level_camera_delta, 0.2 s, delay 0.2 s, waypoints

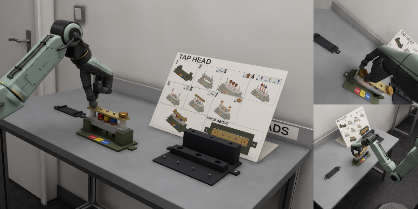R -189 338 1108, 0 100 1, 63 0 78, 0, tips 2 41 149, 37 67 150, 9 54 84, -14 50 74. Camera 453, 2 29 96, 100 -6 0

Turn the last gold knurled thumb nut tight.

R500500500499499500499t511504499i494495497m500500499r500501499
